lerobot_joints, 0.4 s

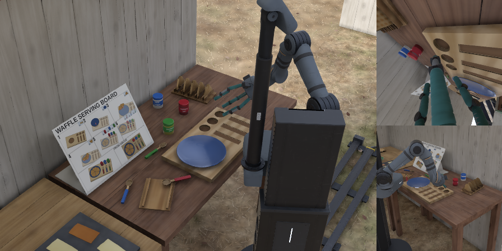R joints 44 -71 45 116 80 60 -74, 441 287 100, -11 82 -56, -9 -57 -81, 81. Torso joints 739. Base. Camera -1511 322 1468, 79 5 -61, 7 -100 0
{"j1.pos": 43.8, "j2.pos": -70.9, "j3.pos": 45.0, "j4.pos": 116.0, "j5.pos": 79.5, "j6.pos": 60.2, "j7.pos": -73.5, "grip.pos": 63, "t1.pos": 739.2, "forward.pos": 0.0, "left.pos": 0.0, "turn_left.pos": 0.0}

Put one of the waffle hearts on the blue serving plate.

{"j1.pos": 43.8, "j2.pos": -65.5, "j3.pos": 60.2, "j4.pos": 102.1, "j5.pos": 94.8, "j6.pos": 72.7, "j7.pos": -80.4, "grip.pos": 82, "t1.pos": 739.2, "forward.pos": 0.0, "left.pos": 0.0, "turn_left.pos": 0.0}
